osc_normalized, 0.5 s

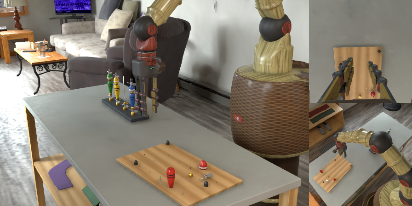R 660 117 175, 0 -1 -100, -97 -24 0, 38. Base. Camera 1148 1339 628, -37 -88 -31, -92 39 -3

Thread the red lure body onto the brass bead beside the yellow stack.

[0.104, 0.716, -0.151, 0.000, 0.000, 0.000, 0.43, 0.000, 0.000, 0.000]
